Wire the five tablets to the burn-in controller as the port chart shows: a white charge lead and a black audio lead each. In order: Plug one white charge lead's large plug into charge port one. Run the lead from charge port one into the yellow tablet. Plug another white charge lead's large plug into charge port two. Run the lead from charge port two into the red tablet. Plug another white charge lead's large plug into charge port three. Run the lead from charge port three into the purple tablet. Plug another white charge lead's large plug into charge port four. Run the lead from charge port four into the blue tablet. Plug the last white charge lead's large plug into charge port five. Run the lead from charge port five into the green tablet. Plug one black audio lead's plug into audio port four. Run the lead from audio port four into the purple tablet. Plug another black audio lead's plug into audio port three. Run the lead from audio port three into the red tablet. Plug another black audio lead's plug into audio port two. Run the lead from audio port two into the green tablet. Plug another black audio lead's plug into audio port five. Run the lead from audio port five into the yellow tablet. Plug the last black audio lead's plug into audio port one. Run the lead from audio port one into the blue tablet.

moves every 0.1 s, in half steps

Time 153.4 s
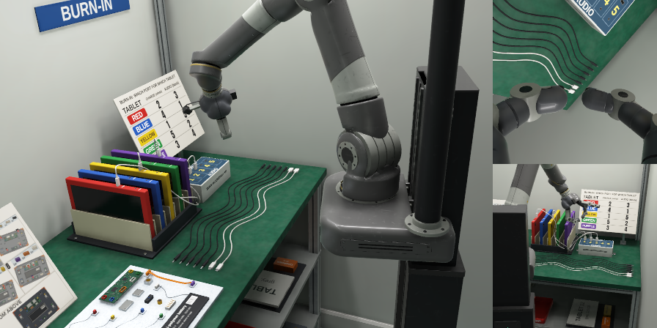C525 R474644639509586550470454584013t500481658i530624657m500517660r470625657e538533560

R601518563485464471500
R598526566483462477500
R596530570483462483500e542508538
R593534573481464487500e544514549
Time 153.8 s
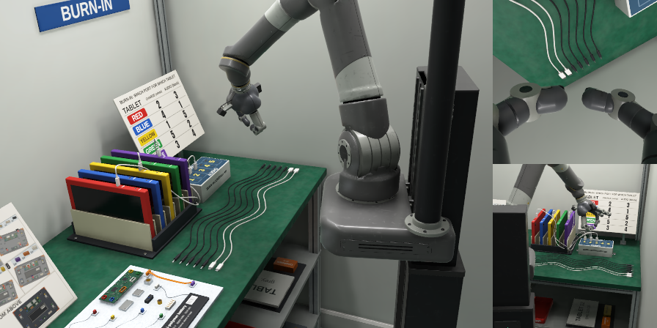C525 R495650654511590541440473575013t500481658i530624657m500517660r470625657e546533566

R592540577482466492500e544520556
R587548577483466494500e548528563
R584554580484466497500
R582562580484470498500
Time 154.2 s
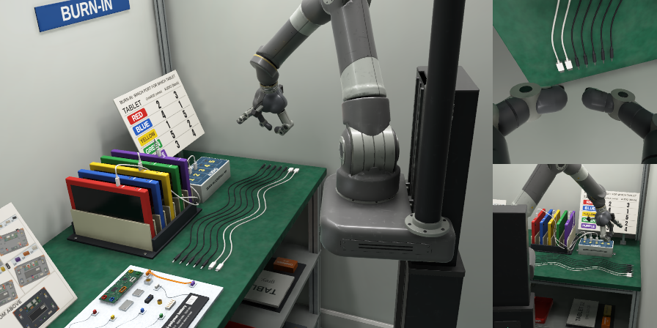C525 R515661671505595531421485560013t500481658i530624657m500517660r470625657e557540580

R576572580487474502500
R571580576489476502500
R563590569491478501500
R551598560493482502500e542584574
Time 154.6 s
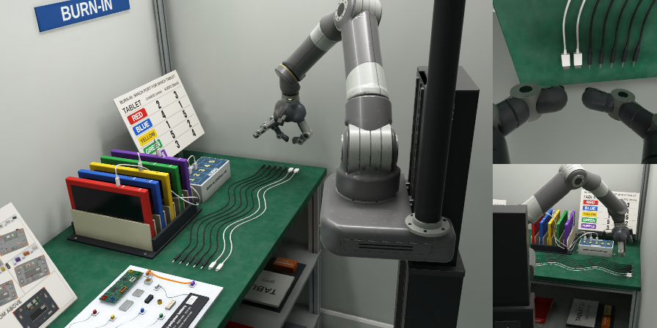C525 R530680687500598521412489546013t500481658i530624657m500517660r470625657e568555598

R534594544495488502500
R520582526497492503500
R507562511499494502500
R501542503
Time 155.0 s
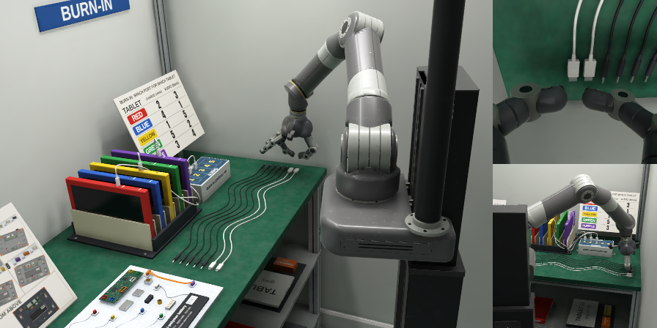C525 R534697692497598518410489542013t500481658i530624657m500517660r470625657e573570609

R497520501
R498506499
hold
hold
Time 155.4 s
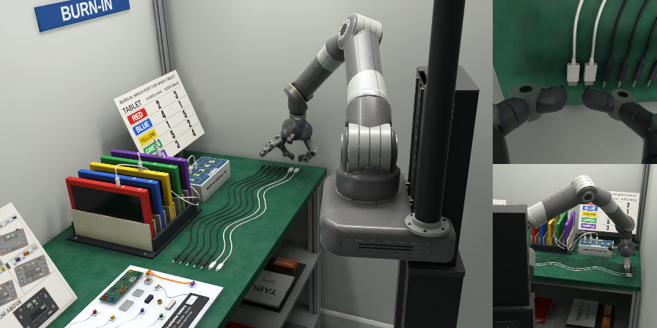C525 R534699692497598519410489541013t500481658i530624657m500517660r470625657e572571610

R499520496
R497542490
R496550488
R496546488
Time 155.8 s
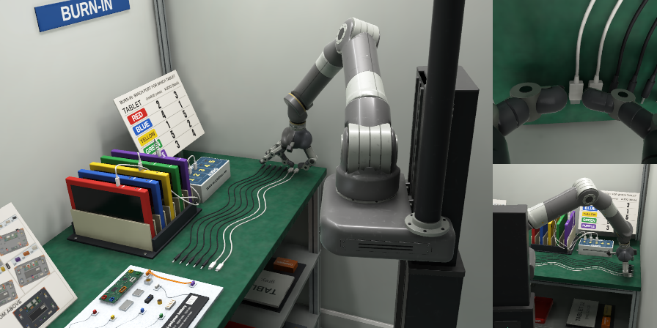C525 R533707690497598518410489542013t500481658i530624657m500517660r470625657e571574612

R499534491
R499522496
R500512500
R502506501
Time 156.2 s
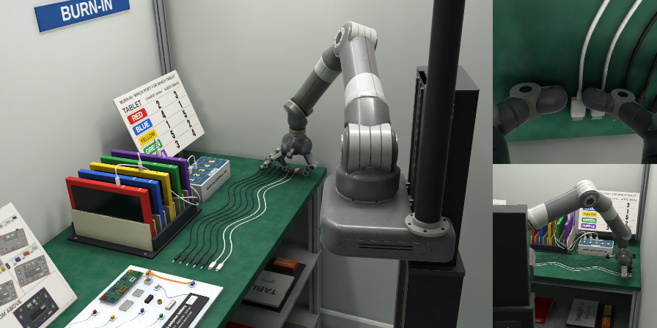C525 R533712690497598519410489541013t500481658i530624657m500517660r470625657e570577613

R508502494
R518500491e516496497
R522498491e518496496
R520500492e512496496
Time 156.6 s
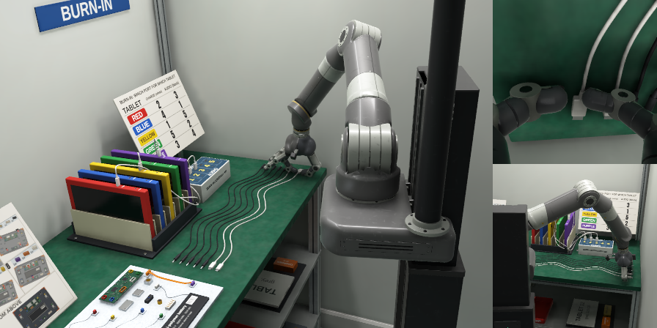C525 R537712688497598519410489541013t500481657i530624657m500517660r470625657e572576612

R501500503501506498500e492498499
R487500512503512497500
R487500512506516496500
R496498505506520494500
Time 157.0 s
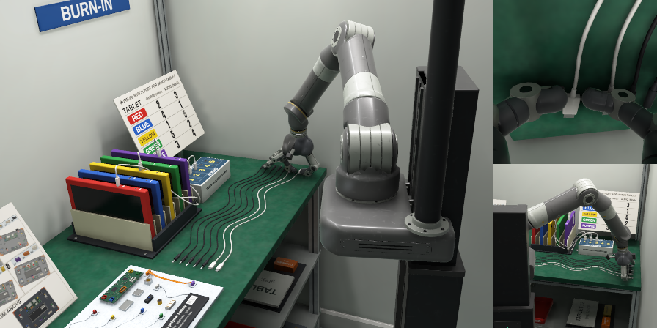C525 R535712690501598522414490550013t500481657i530624657m500517660r470625657e568575613

R499498502508522494500
R499498502508520496500
R500498500503512497500
hold
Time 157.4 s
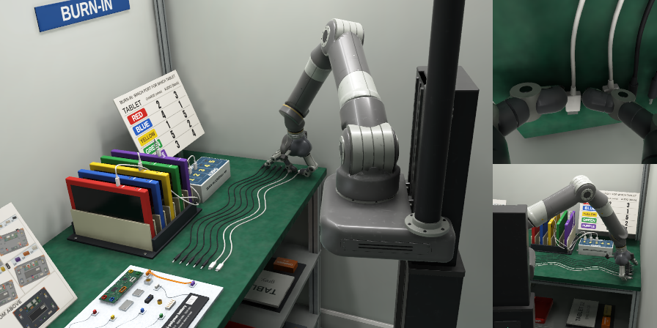C525 R535712690506597525420490560013t500481657i530624657m500517660r470625657e561573612

hold
R501500498500498500500t500504501m500495500
R501502498500496500500
R501502498t500505500m500495500
